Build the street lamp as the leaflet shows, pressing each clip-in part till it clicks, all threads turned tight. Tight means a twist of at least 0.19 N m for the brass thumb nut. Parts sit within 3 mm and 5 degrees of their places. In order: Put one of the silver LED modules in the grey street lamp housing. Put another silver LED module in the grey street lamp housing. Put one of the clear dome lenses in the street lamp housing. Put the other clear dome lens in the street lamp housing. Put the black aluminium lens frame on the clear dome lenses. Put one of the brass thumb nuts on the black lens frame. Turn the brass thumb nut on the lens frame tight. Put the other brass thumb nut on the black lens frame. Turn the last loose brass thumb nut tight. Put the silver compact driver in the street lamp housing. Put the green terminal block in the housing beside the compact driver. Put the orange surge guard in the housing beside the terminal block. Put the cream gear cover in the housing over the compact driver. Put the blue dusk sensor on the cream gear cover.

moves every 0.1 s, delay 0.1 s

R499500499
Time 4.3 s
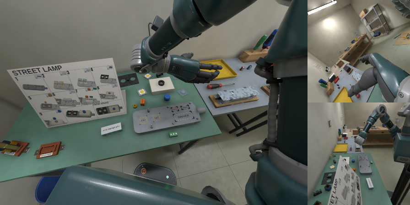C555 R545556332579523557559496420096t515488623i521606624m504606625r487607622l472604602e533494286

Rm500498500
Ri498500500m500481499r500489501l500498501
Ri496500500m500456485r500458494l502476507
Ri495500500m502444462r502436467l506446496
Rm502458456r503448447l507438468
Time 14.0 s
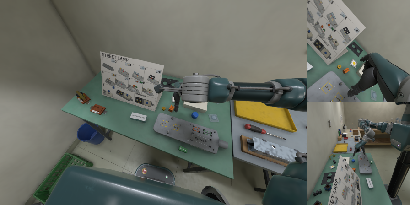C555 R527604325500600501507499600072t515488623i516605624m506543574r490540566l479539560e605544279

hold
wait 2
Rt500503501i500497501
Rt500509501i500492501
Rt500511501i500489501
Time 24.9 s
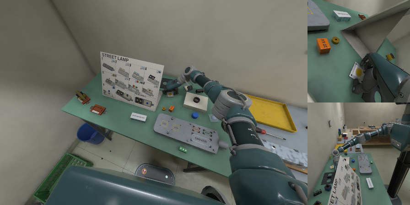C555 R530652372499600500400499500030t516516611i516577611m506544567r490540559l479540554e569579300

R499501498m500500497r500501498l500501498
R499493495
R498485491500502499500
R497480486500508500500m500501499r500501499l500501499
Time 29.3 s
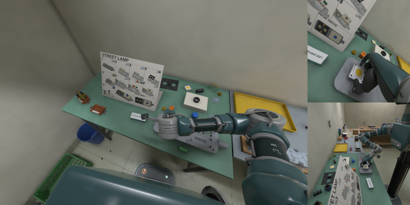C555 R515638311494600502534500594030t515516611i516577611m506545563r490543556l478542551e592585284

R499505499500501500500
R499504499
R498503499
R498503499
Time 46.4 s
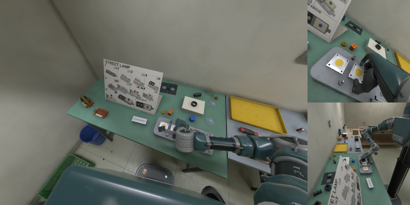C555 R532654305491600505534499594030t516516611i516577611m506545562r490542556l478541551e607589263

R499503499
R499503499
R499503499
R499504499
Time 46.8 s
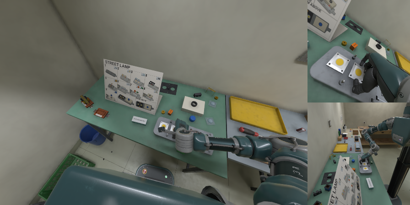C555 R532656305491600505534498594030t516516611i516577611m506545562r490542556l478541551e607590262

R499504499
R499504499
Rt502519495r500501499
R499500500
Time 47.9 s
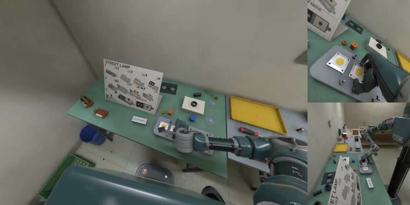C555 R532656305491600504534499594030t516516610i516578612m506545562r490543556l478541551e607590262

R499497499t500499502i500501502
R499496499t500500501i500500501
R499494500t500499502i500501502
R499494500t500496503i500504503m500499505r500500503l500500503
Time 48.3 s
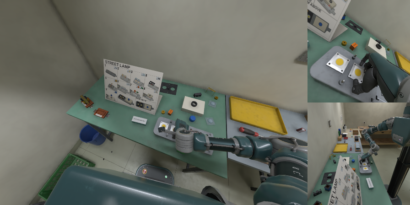C555 R532655305491600505534499594031t516516611i516578613m506545562r490543556l478541551e607590262

Rt499495503i499505503m500499506r500499504l500499503
R499497499m500501507r500498507l501498506
R499492499t499497501m500500506r500499504l500499504
R499486499i500501500m500500505r499501504l500500503
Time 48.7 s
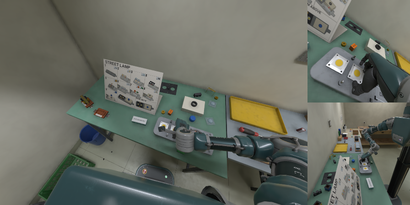C555 R532654305491600505534499594038t515511614i515583616m506544569r490541561l479540556e607590262

R499482499t500499500m500499504r500500502l500500502
R499482499r500500502
R499487499
Rr500499501l500500501
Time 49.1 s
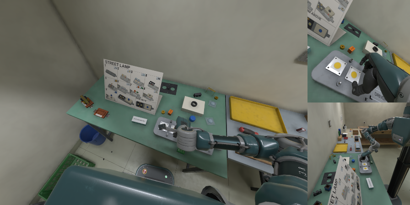C555 R532647305491600505534498594039t515510615i515583616m506543574r490541564l478540558e608588263

Rr500499501
hold
Rr500500501
Rt500499501i500501501r500500501
Rt500495504i499506505
Rt503488508i500514508
Rt501483508i500515507
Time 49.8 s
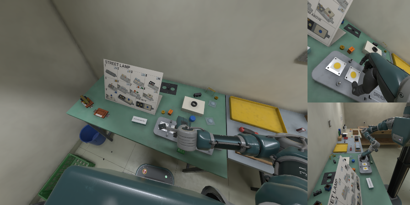C555 R532646305491600505534499594041t515508616i515586618m506543574r490540566l478540559e608587263

Rt498485504i501512503
Rt500491501i501508500
Rt499495499
hold
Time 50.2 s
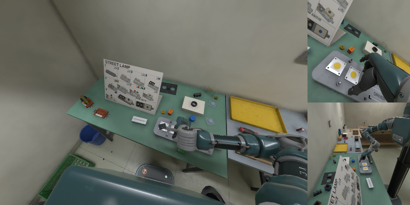C555 R532646305491600505534499594068t515490623i515603624m506543574r490540566l478540559e608587263

hold
R501499500t500502501i500497501
R508495501t500511502i500489502
R518490502500501501500t500517501i500484501e516481485
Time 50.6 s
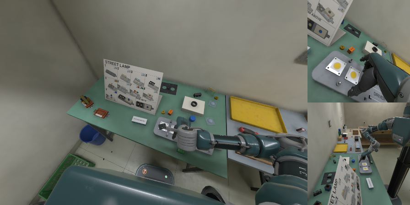C555 R532646305491600505534499594071t515488623i516605624m506543574r490540566l478540559e608587263

R533490503502506505500i500486500e524474469
R546493505504512509500t500510500i500489500
R554497505505515510500t500510500i500489500
R555498506506516511500i500494500
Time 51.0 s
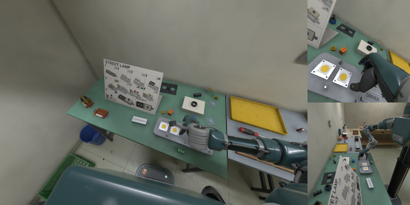C555 R544643306486599508541499591046t515505624i516587625m506543574r490540566l478540559e617579251

R555501507507516511500t500505500i500495500
R554502507507516510500t500503500i500496500
R554504506507516509500t500503500
R554505507508517509500
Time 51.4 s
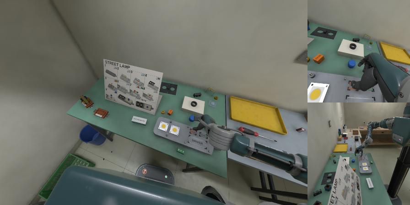C555 R565644310474594520560500580034t515513625i516579625m506543574r490540566l478540559e623569232

R554507507509517509500t500503500i500496500
R552508507510516508500t501513498i501486498m500500498r500500498l501500499
R547509507509514507500t500504500i500496500m500500501r500500499l501499500
R540510507508513506500t499498500i499505500m500500501r500499500
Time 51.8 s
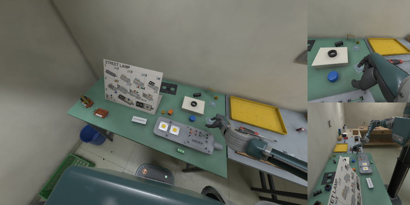C555 R587646314469587537577500564025t515518624i516573625m506543574r490540566l478540559e624564222

R528510507506509504500t499494501r500500501
R516510506l500500501
R506506504501502500500
hold
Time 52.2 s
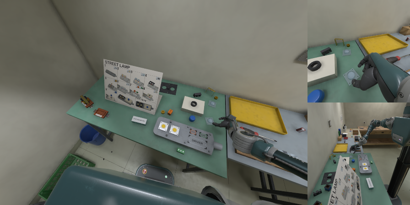C555 R599650318469582548584500554029t515517625i515577625m506543574r490540566l479539559e624564221

hold
hold
hold
R495506503e500503508
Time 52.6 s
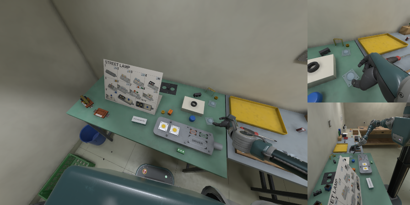C555 R600651318470582549585500553029t515517625i515577625m506543574r490540566l479539560e624565221

R492513506
R489518510500499500500
R490519509
R492515508
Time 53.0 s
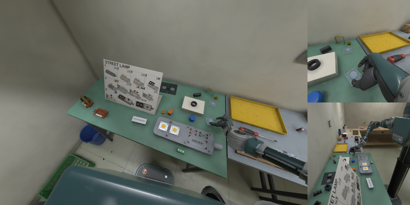C555 R597656321469582548585500553029t515517625i515577625m506543574r490540566l479539560e623568226

R494511506
R496506504
hold
hold
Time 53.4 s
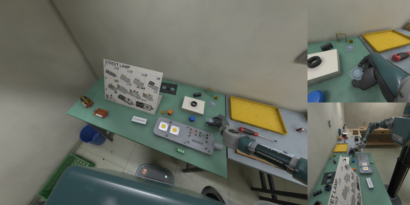C555 R596660324469582548585500553029t515517625i515577625m506543574r490540566l479539560e622572230

Rt500505500i500498500
Rt500507500i500495500
hold
Rt500505499i500496500
Rt500505499i500496500
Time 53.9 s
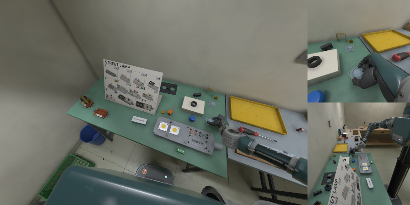C555 R596660324469582548585500553020t515523625i515573625m506543574r490540566l479539560e622572230

Rt500504500i500496500
Ri500496500
Rt500501500i500498500
Rt501507498i501492498m500500498r500500498l500500498
Rt501514496i502486496m500500497r500500497l501500497
Rt501516496i502484496m500500497
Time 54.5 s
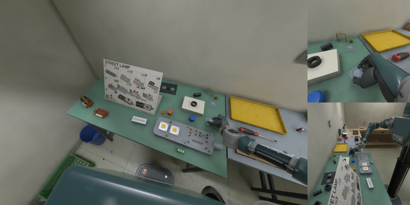C555 R596660324469582548585500553016t515526624i515570625m506543574r490540566l479539559e622572230

Rt501516495i502484496m500500497r500500497l501501497
R499499499m500500497r500500497
Rm500500497l500500498
Rm500500497r500500497l500500498
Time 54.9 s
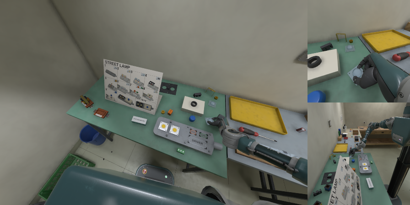C555 R596660324469582548585500553014t515527624i515569625m506544570r490540562l479540556e622572230

hold
R497495499t502515496m500500497r500500497l500501498
R493486498
R484479497500496500500m500500497r500501498l500501498
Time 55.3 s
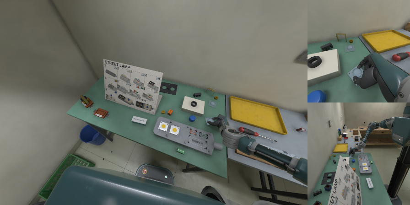C555 R595659323469582548585500553014t515527624i515569625m507544566r490540559l479540553e622572230

R473476496500489500500
R465478496500483500500
R461481495500481500500m500501499r499501499l500501499
R459484494500480499500
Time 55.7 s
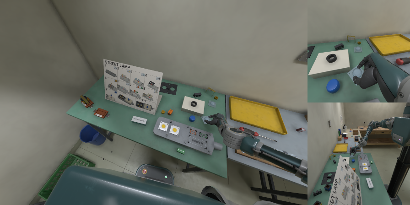C555 R584651322462582543575500566014t515527624i515569625m507544564r491541557l479541552e623569227

R457486494500480500500
R456488494500480500500m500501499r500502499e500497505
R456490494500481500500e500498508
R456491495500481500500e500499510
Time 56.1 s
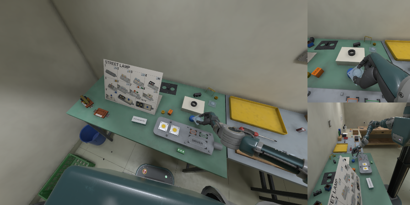C555 R567646319452582531554500584015t515527624i515569625m506545563r490542556l478542551e624567227

R456492494500481500500e499502511
R456493494500480500500e498503514
R456494494500480500500e499501517
R455495494500481500500
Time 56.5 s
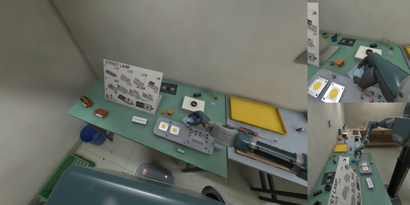C555 R550643316446582517530500595015t515527624i515569625m506545562r490543556l478542551e623568233

R455495495500481500500
R454497495500481501500
R455497495500480501500
R456499494500481500500e491499535
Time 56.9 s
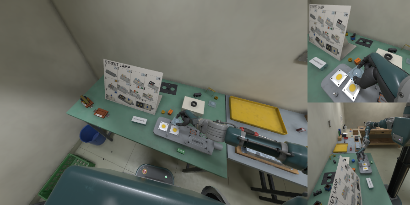C555 R532641313443582502504500600015t515527624i515569625m506545562r490543556l478542551e622569243

R459501495500483499500e489498537
R465504495500487500500e489500531
R475505496500492500500e491505519
R486505497e495507508
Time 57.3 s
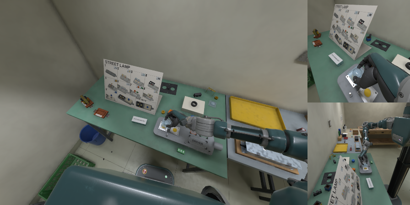C555 R518642311444582490482500598015t515527624i515569625m506545562r490543556l478542551e617570256

R494503498500499500500
hold
hold
hold
hold
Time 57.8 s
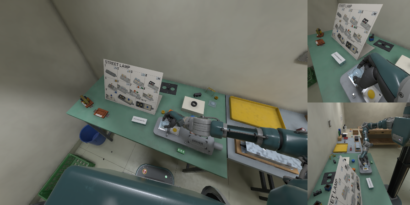C555 R515643310444582489481500598015t515527624i515569625m506545562r490543556l478542551e616572259

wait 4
R499501499
R499503499
R499505499501501501500
R499506499
R499506499501501501500
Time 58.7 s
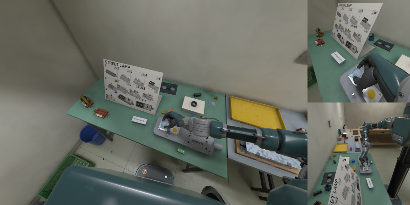C555 R515644310444582489481500598015t515527624i515569625m506545562r490543556l478542551e616573258

R499506499
R499506499
R499506500
R499505500500501501500
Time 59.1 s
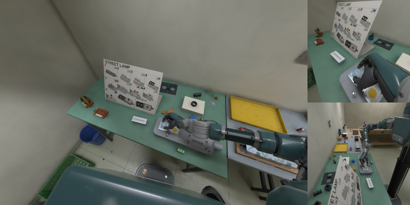C555 R516647310443581490482499598015t515527624i515569625m506545562r490543556l478542551e615575257

R499505499
R499504499
R499503499
R499503500
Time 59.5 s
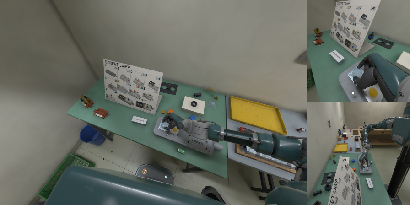C555 R516649310442581491483499598015t515527624i515569625m506545562r490543556l478542551e615577256

R499503500
R499502500
R499502499
R499502499
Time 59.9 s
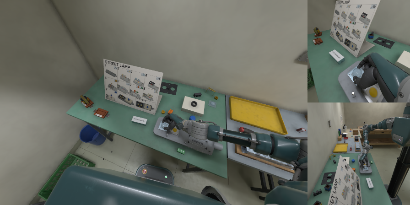C555 R516650311442581490483499598015t515527624i515569625m506545562r490543556l478542551e615578257

R499503499
R498503499
hold
R499500499
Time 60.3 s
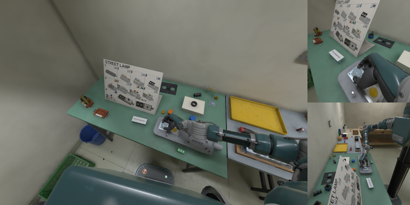C555 R516651311442581491483499598015t516527624i515569625m506545562r490543556l478542551e615579256

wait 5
Rt501511498i501489498
Rt500503499i500497499
Rt500499500i500501500
Rt500498500i500501500
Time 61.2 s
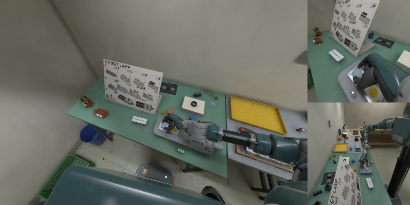C555 R516651311442581491483499598016t515527624i515570625m506545562r490543556l478542551e615579256

Rt500498500i500501500
Rt500498500i500502500
Rt500494500i500505500m500499502r500499502l500499501
Rt500493500m500498506r500498504l500498504
Ri500502500m500498507r500497505l501497504
Rm500499507r500499506l501499505
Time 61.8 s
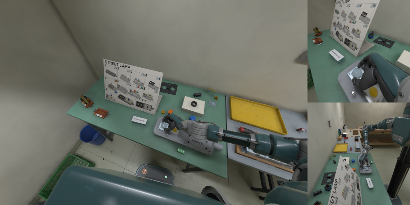C555 R516651311442581491483499598024t516521624i515575625m506544565r490542558l478541552e615579256

Rm500500506
Rr500501504l500500503
Rr500500502
Rm500500501r500500502l500500502
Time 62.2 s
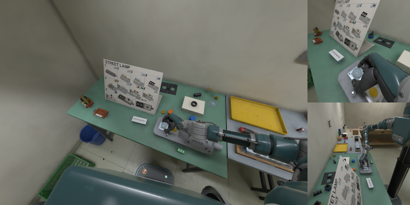C555 R516651311442581491483499598027t515518624i515575625m506543573r490541564l479539558e615579256

Rr500499501
Rt500499500i500501500r500499501
R504496501i500502500
R512492504
R523490508501505499500
R532492510501513499500
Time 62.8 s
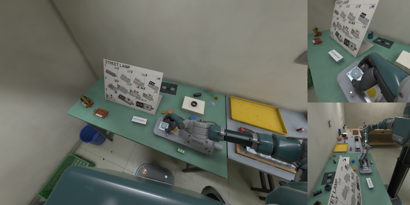C555 R518650311442581491483499598028t515517624i515577625m506543574r490540566l478539559e616577256

R536494511500518500500
R537496512500520500500
R536497513500521500500
R536497513500521500500
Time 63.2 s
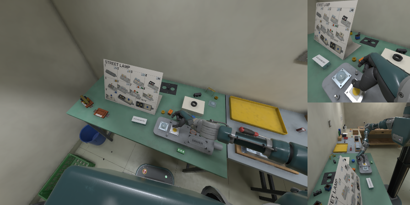C555 R531647317441581503504499600029t515517624i515577625m506543574r490540566l478539559e619576246

R536497513500520500500e504497484
R536498514500520499500e503497488
R536499514500520499500e502497491
R536499513500521500500e501499492
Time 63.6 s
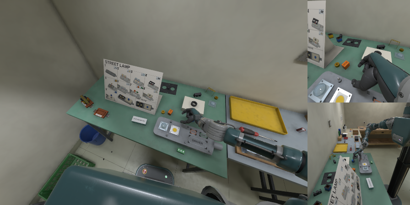C555 R546646323445581519531499595029t515517624i515577625m506543574r490540566l478539559e621575239

R536499513500521500500e501499495
R535499514500520500500
R535499514500520500500
R535500514500520500500
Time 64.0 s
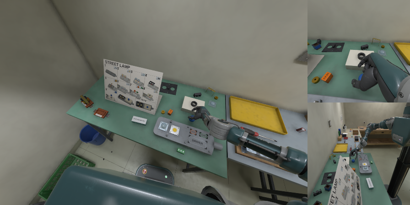C555 R561646330452581534557499582029t515517624i515577625m506543574r490540566l478539559e621575237

R534500513500521499500
R534500514500521499500
R534500515500520500500
R535501515500520500500
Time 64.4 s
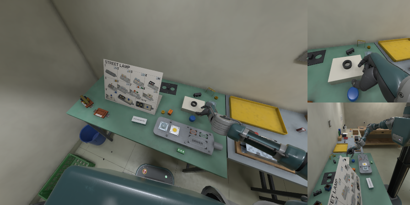C555 R576646336464581546578499563029t515517624i515577625m506543574r490540566l478539559e621576238

R535501515500520500500e497503512
R533501515500521500500
R534501516500521499500
R533502515500520500500
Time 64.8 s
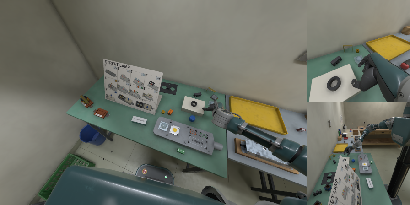C555 R591647343477581554592500539029t515517624i515577625m506543574r490540566l478539559e619578242

R533502516500520500500
R532503516500520500500
R526504515500515499500
R519506512500509499500
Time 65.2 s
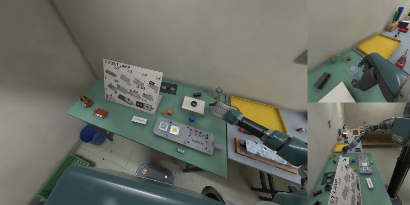C555 R605648350493581558599500512029t515517624i515577625m506543574r490540566l478539559e616582249

R510504507
R503501502500501500500
hold
hold
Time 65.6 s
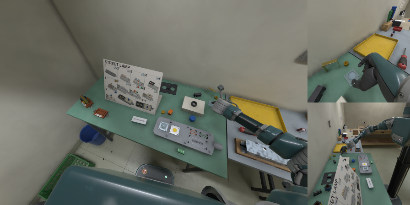C555 R611650353498582558600500504029t515517624i515577625m506543574r490540566l478539559e614584252

hold
R499501500
R499507503e497501506
R499514506500501500500
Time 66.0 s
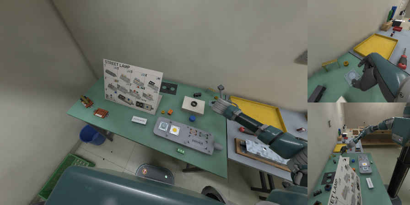C555 R611650353498582558600500504029t515517624i515577625m506543574r490540566l478539559e614584252

R498518510
R498520510
R499516510
R499511507
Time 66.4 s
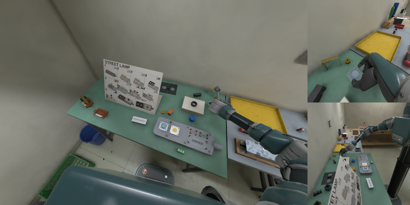C555 R611658357498582558600500503029t515517624i515577625m506543574r490540566l478539559e611587256

R499505503
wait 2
R499499499t500502500i500498500
Rt500505500i500496500
Ri500496500
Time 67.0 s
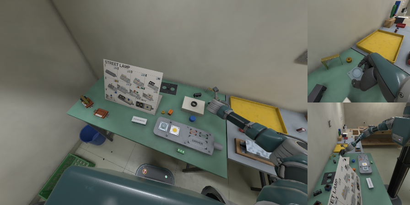C555 R611660359498582558600500503028t515517624i515577625m506543574r490540566l478539559e609589258

Ri500496500
Rt500503500i500496500
Ri500496500
Rt500502500i500496500
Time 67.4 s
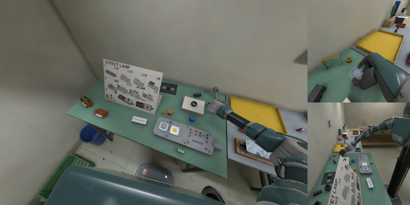C555 R611660359498582558600500503021t515522624i515572625m506543574r490540566l478539559e609589258

Rt500503500i500496500
Ri500496500
Rt500498500i499500500
Rt500504499i501494498r500500499
Rt501511498i502488497m500500497r500500497l501500498
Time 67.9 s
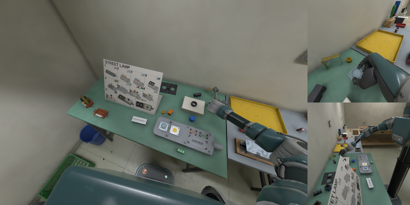C555 R611660359498582558600500503018t516523624i515569626m507543574r490540566l478539559e609589258

Rt501517496i502484495
Ri502486496m500500497r500500497l501500497
Rt501516496i502485496m500500497r500500497
Rm500500497r500500497l500500498
